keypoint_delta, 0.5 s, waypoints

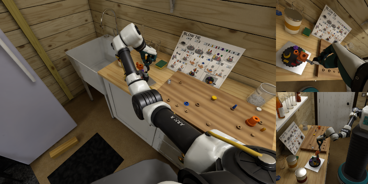R 50 422 602, 0 100 0, 84 0 54, 0, tips 15 42 124, 24 52 125, 6 53 125, -10 40 66, -22 39 59. Base. Head -21 48. Camera 1548, 0 75 67, 100 0 0

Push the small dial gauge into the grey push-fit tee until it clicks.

R500519498t501508498i499495499m500495498r500500495l501500495 B500500500
